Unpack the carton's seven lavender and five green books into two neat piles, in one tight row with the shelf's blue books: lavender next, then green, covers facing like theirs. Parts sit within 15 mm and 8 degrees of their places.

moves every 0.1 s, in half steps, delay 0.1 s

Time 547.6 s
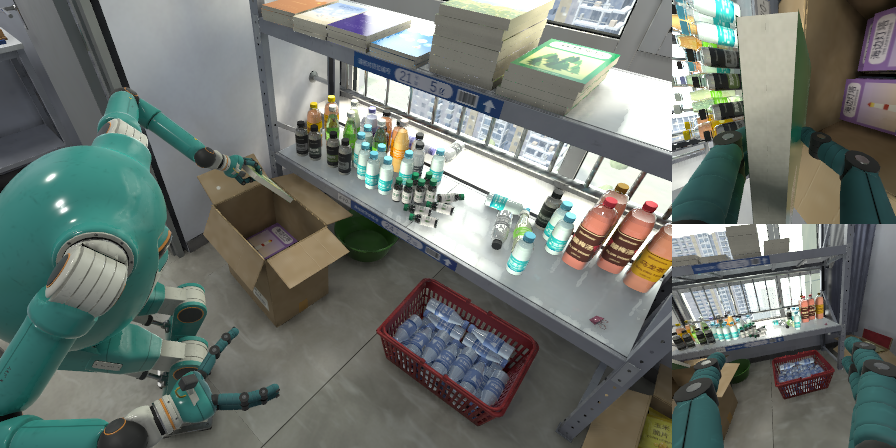C542 R460679345577508564563509423126t500425646i512574647m488574647e343692319 L421727569562562548451578462014t500525645i512493646m488494646e326648554

L565456440504528496500
L571458436504530496500
L571460434504530496500e559480515
L571462432502530496500e563474515
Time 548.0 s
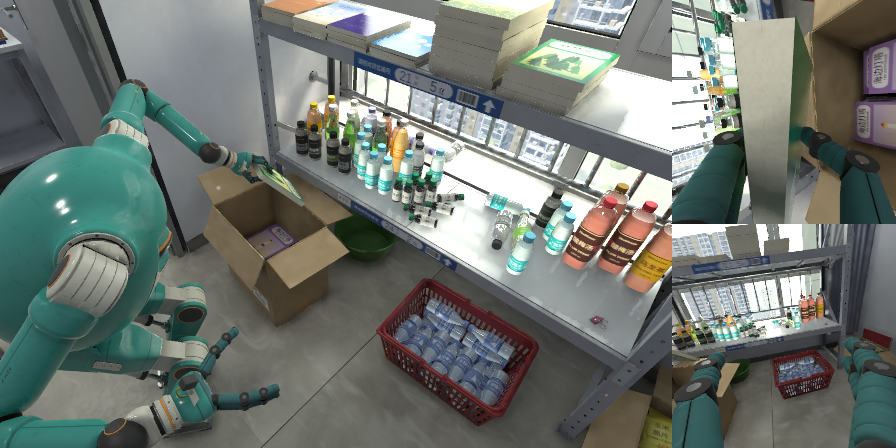C542 R460679345577508564563509423126t500425646i512574647m488574647e343692319 L438716554574559533446581476014t500525645i512493646m488494646e338641558

L571462434502530496500e563470513
L571460434502532496500
L571460436502530496500
L569462436502530496500e535528505
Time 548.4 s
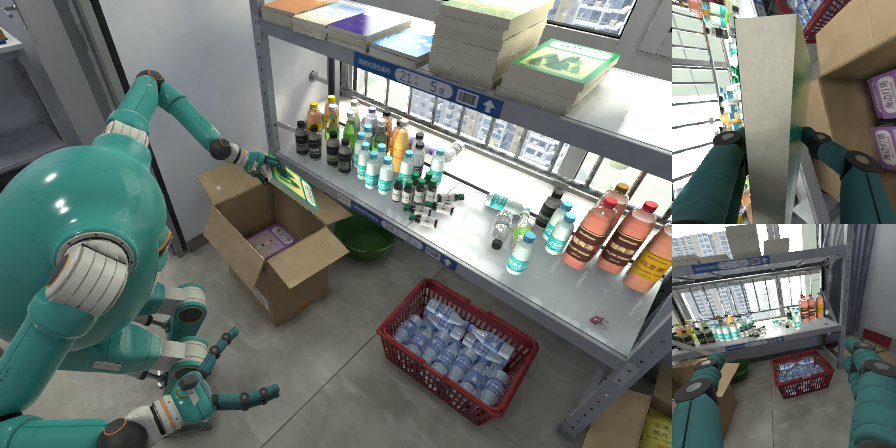C542 R460679345577508564563509423126t500425646i512574647m488574647e343692319 L452709540580557517444582488014t500525645i512493646m488494646e349636560

Re498500500 L573460434502532496500e529550506
Re498500500 L573460432500532496500e543542504
L575458432500532496500e554528501
L575460434502530496500e558528501
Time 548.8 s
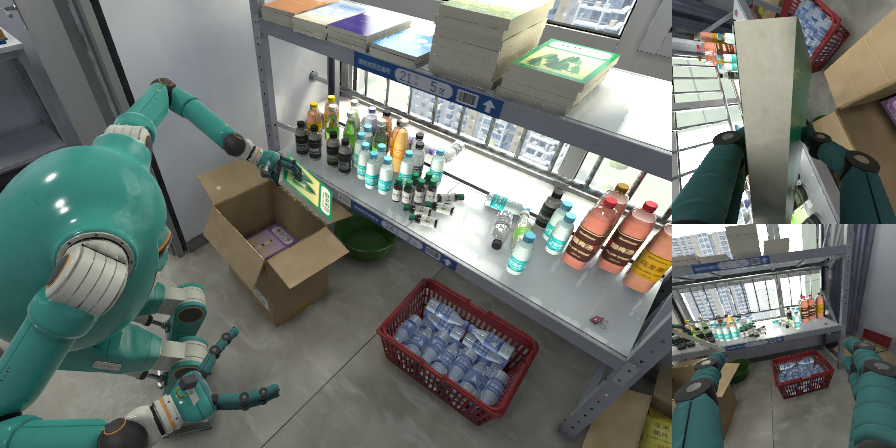C542 R460679345577508564563509423126t500425646i512574647m488574647e343692319 L470701523583556496444583503014t500525645i512493646m488494646e361644561

L560464447502526496500e552520498
L530478471500514496500e526508498
Le504500500
hold
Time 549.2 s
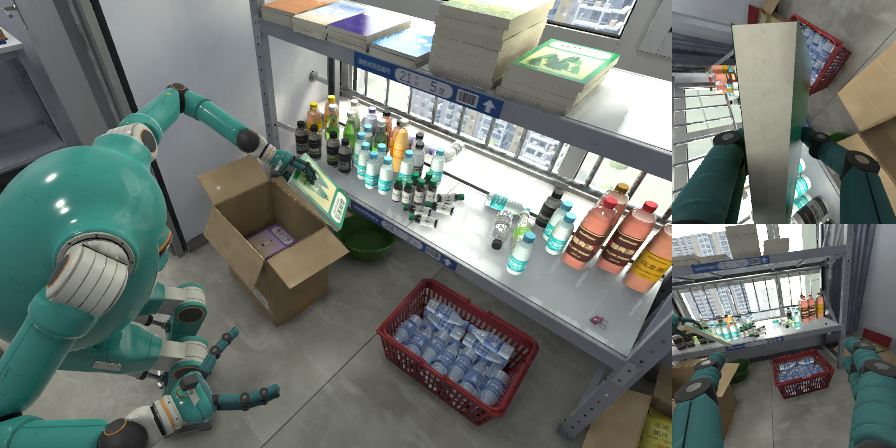C542 R460679345577508564563509423126t500425646i512574647m488574647e343692319 L479697515583554486446584510014t500525645i512493646m488493646e368647561

hold
hold
hold
L500494502i500521488m500521488
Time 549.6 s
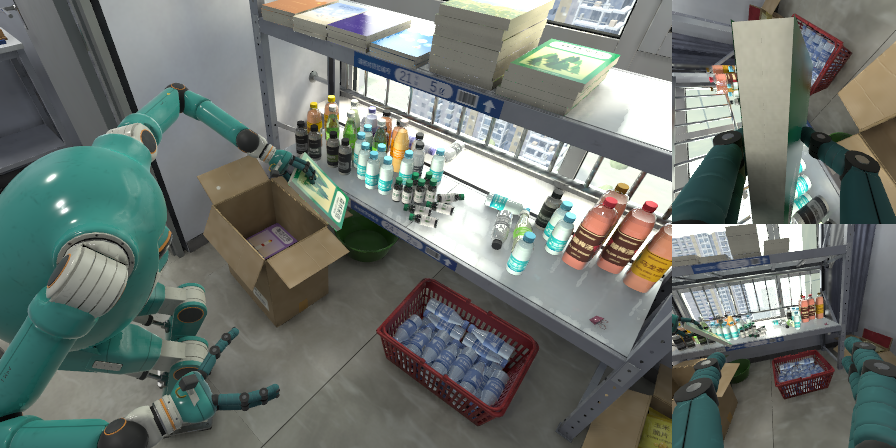C542 R460679345577508564563509423126t500425646i512574647m488574647e343692319 L478697516583554486447584510014t500525645i512493646m488493646e367647561

hold
hold
hold
B500499500
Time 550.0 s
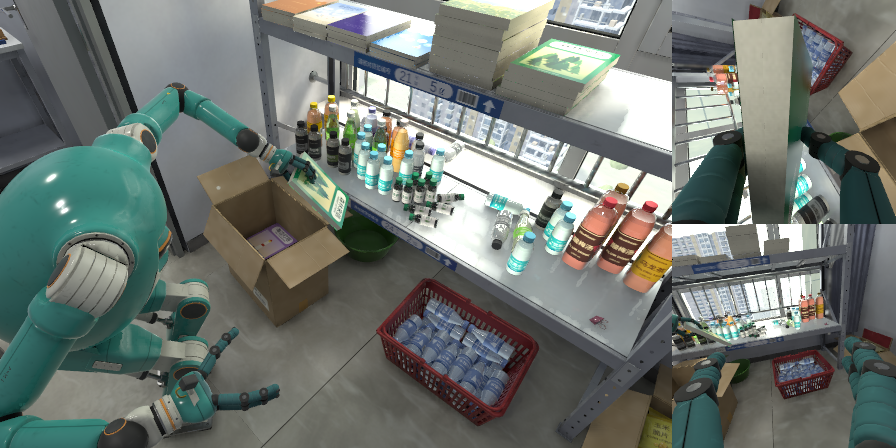C542 R460679345577508564563509423126t500425646i512574647m488574647e343692319 L479696516583554486447584510014t500525645i512493646m488494646e367647561

B502497497
B505493494
L502498498500500498500 B508488490
L502498498 B511483486
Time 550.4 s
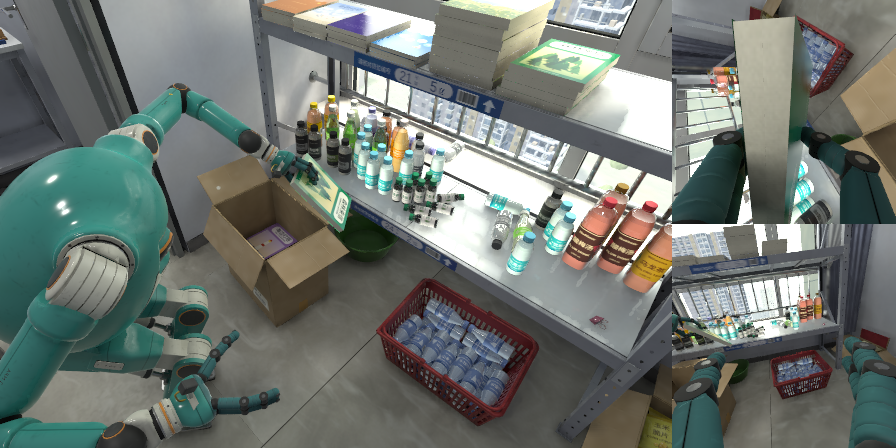C542 R461679342578508563562509422126t500425646i512574647m488574647e344692318 L482696513583554485447584510014t500525645i512493646m488494646e370647560

B513480483
B515477481
B517473478
B518470475
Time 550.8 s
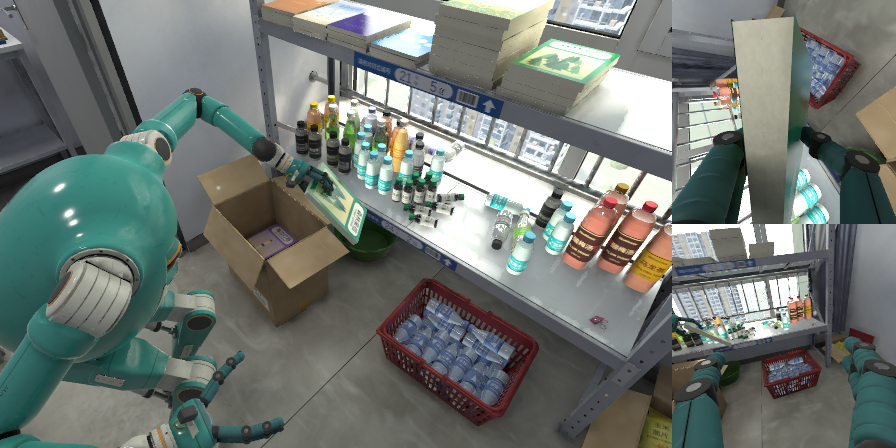C542 R465679329581508558558509419126t500425646i512574647m488574647e347692312 L495696498582554481448584513014t500525645i512493646m488494646e385647552

B520468473
B521466471
B522464470
B523463469
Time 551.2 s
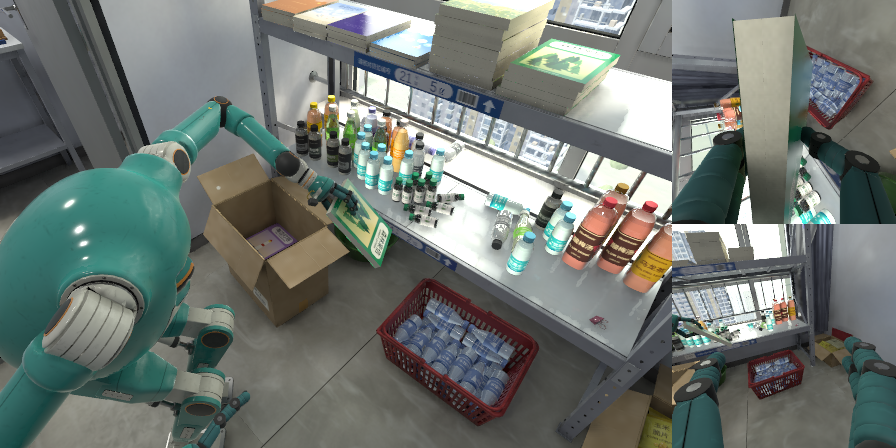C542 R470679308586508551551509414126t500425646i512574647m488574647e350692301 L514696474580554474449584517014t500525645i512493646m488494646e408647538

B524463469
B524462468
B524462468
B523463469
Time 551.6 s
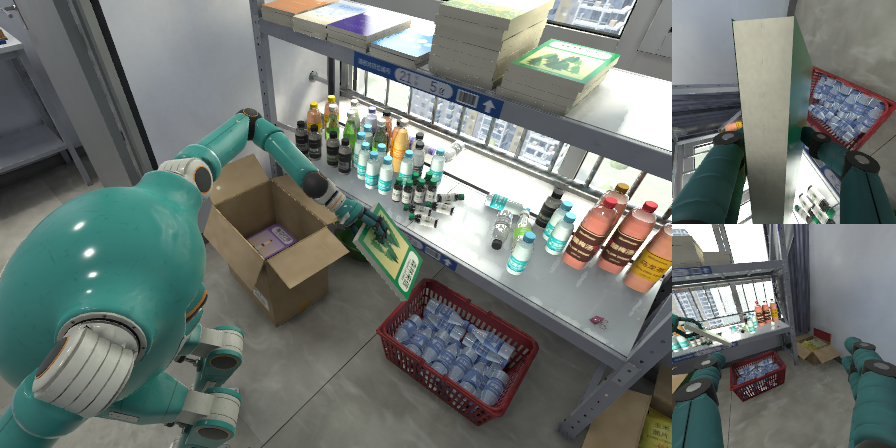C542 R473679283590508543542509410126t500425646i512574647m488574647e353692289 L533696444577554466451584522014t500525645i512493646m488494646e434647518

B522464470
B521466472
B520468473
B518471475
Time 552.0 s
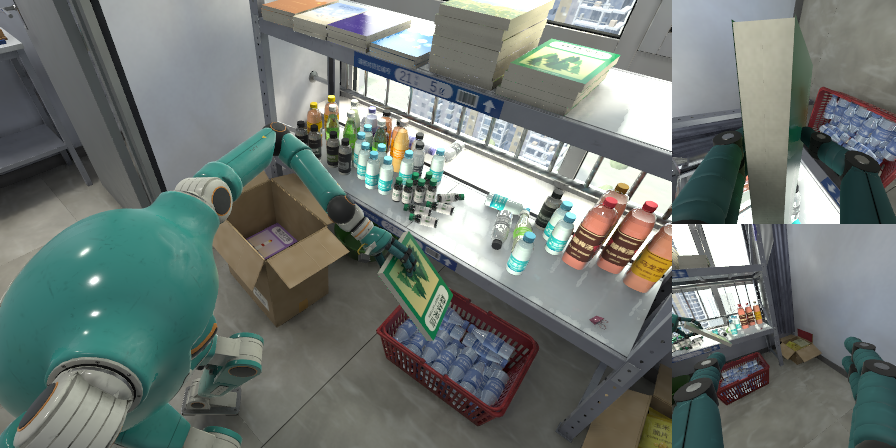C542 R474680258594508533533509406126t500425646i512574647m488574647e355692274 L550696412573554459453584527014t500525645i512493646m488494646e461647493

B517474478
B515477481
B513481483
B510484487
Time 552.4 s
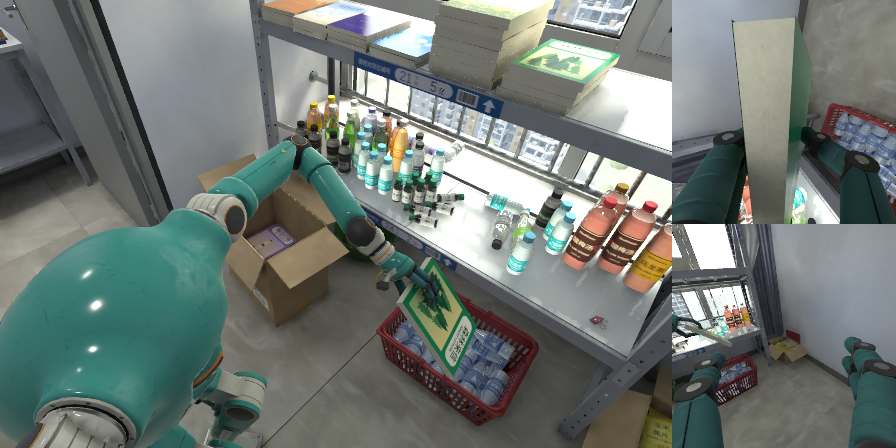C542 R473680244596508528527509404126t500425646i512574647m488574647e356692267 L558696393571554455455584530014t500525645i512493646m488494646e472647481

B507488490
B505493494
B502497497
hold
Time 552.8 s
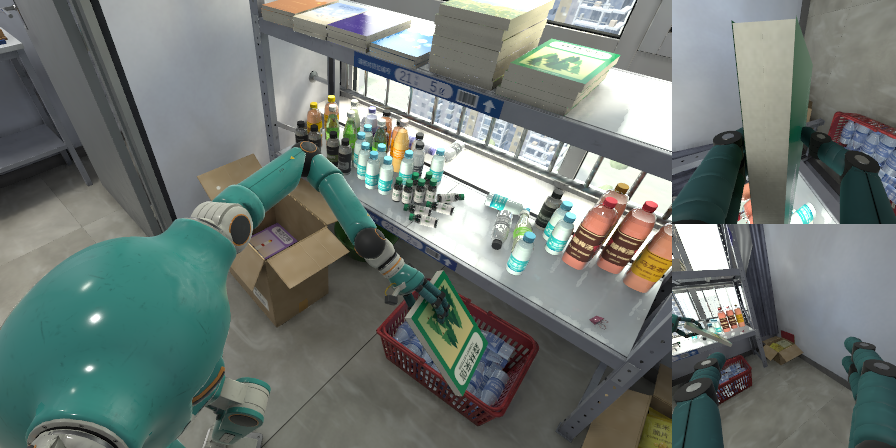C542 R472680237596508526525509404126t500425646i512574647m488574647e356692263 L561696384570554453456584531014t500525645i512493646m488493646e479647472

hold
hold
hold
L503456514495486492500
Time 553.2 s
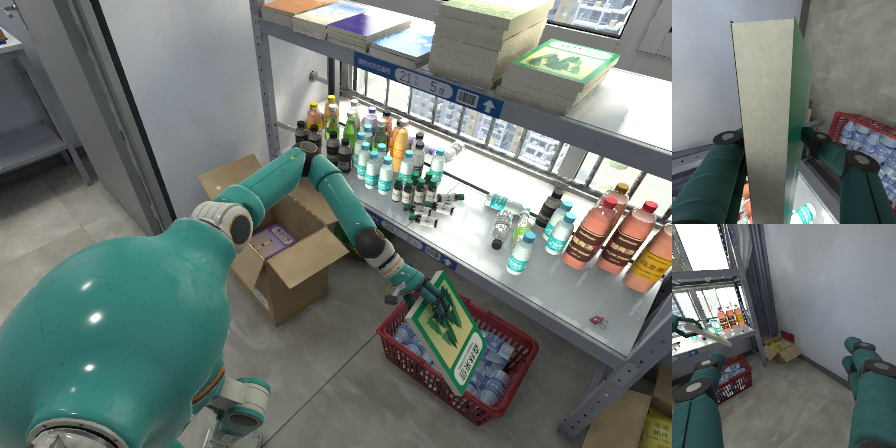C542 R472679237596508525525509404126t500425646i512574647m488574647e356692263 L561696384570554453456584531014t500525645i512493646m488494646e479647472

L506414528491474487500
L509396531491470483500t500472489m500522487
L509400531493470483500
L509398531493470483500
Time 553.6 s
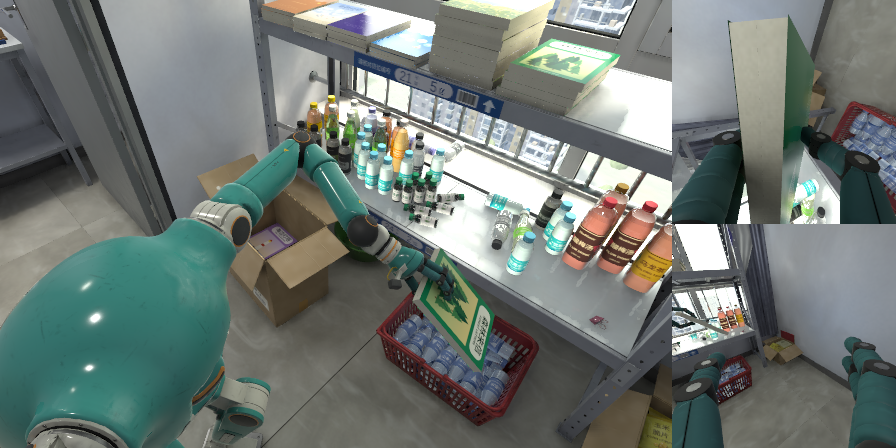C542 R472679237596508525525509404126t500425646i512574647m488574647e356692263 L563679390582545464459589519014t500525645i512493646m488493646e476641474

L511398531493468483500
L511398531495468482500e504476496
L509400531497470482500e509484491
L509400531498470480500e517502491
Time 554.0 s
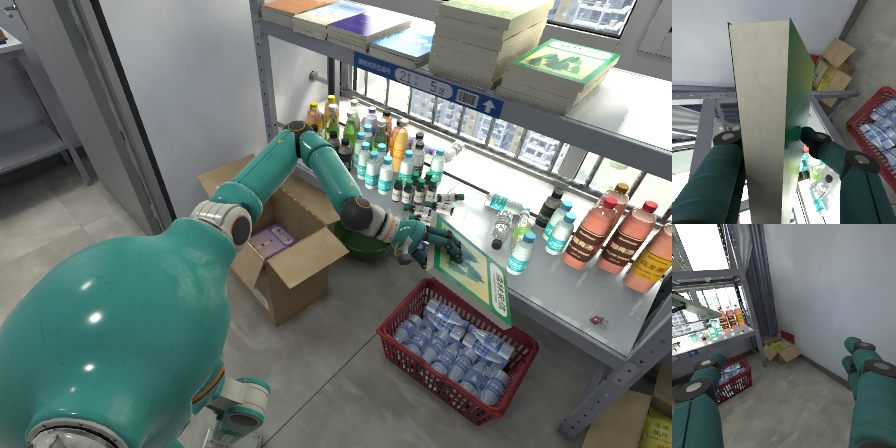C542 R472679237596508525525509404126t500425646i512574647m488574647e356692263 L565657398592534483466594506014t500525645i512493646m488493646e475633474

L511400531498468480500e529512488
L511400531498468480500e541522481
L510400529500470482500e548522476
L510400529502470482500e554518469
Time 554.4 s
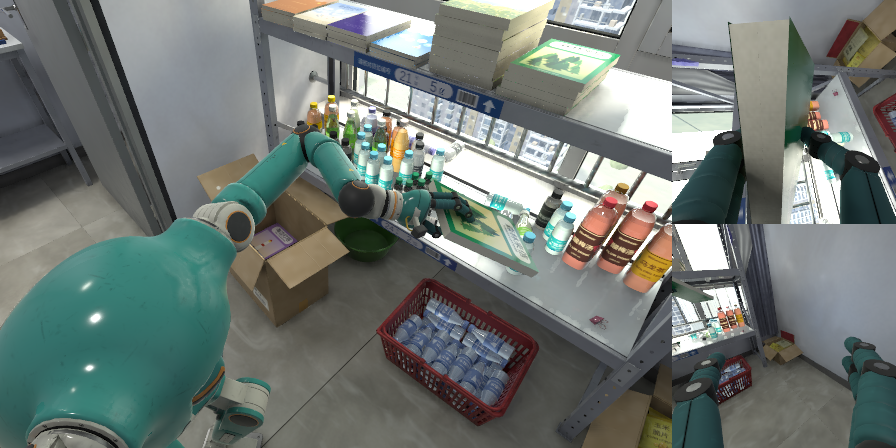C542 R472679237596508525525509404126t500425646i512574647m488574647e356692263 L568636405597522505478598498014t500525645i512493646m488494646e481634471

L510400529502468480500e557510463
L511402531504468482500
L511400531504470482500
L510402529506470481500
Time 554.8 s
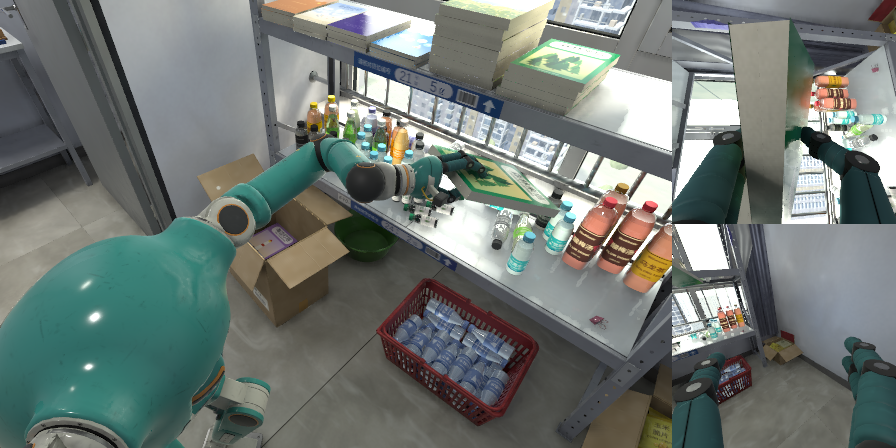C542 R472679237596508525525509404126t500425646i512574647m488574647e356692263 L571611414595508531492600497014t500525645i512493646m488493646e495636461

L510400529506470481500
L510400529506470481500
L510400529509470483500e533464461
L510400529511468483500e529460461
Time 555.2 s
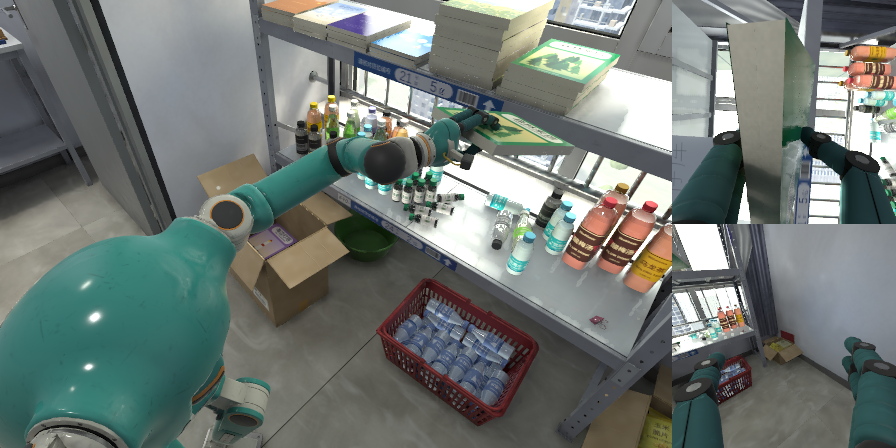C542 R472679237596508525525509404126t500425646i512574647m488574647e356692263 L573592420587498550503600501014t500525645i512493646m488493646e503633454

L509400531511470483500e523460460
L508410527511474485500
L508424523511478489500
L505446516507484491500
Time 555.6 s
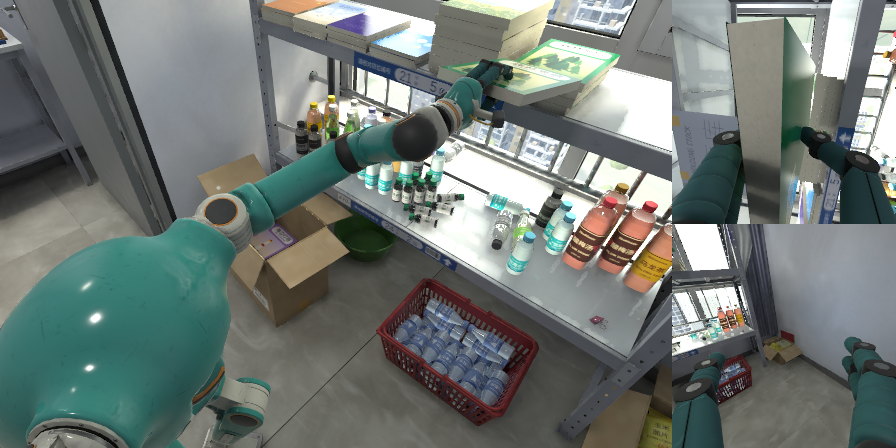C542 R472679237596508525525509404126t500425646i512574647m488574647e356692263 L576572427573486567511599509014t500525645i512493646m488493646e509624445

L503468508505490494500
L502484504
L500492500
hold
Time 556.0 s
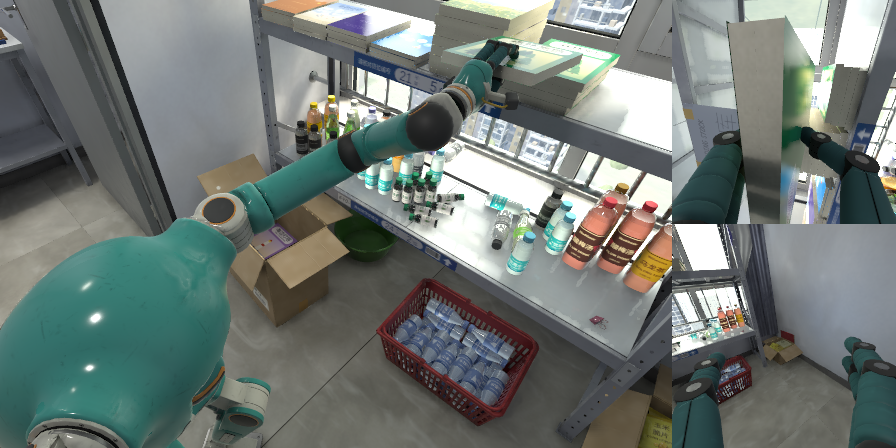C542 R472679237596508525525509404126t500425646i512574647m488574647e356692263 L577566429568482571512598513014t500525645i512493646m488494646e510621441

hold
L500496500504500498500
L504498504
L526504526504500498500
